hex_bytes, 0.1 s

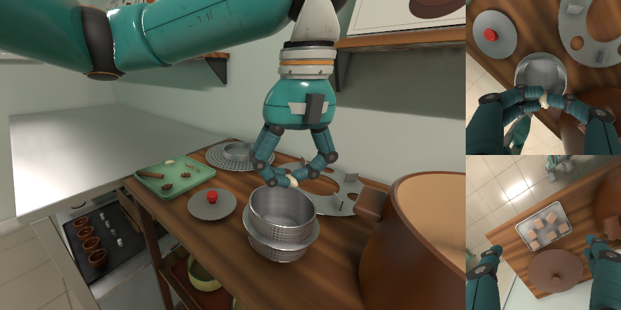R 467 69 -160, 0 100 0, -38 0 92, 126, tips 0 -75 146, 12 74 147, -12 74 147. L 84 156 237, 0 100 0, 99 0 10, 5, tips 0 13 129, 12 -8 130, -12 -10 131. Base. Head 42 25. Camera 269, 0 42 91, 100 0 0

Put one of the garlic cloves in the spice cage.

800800800800800800000800800800800800800800800800800800800800800800FFF800800800800800800800800800800800800800800
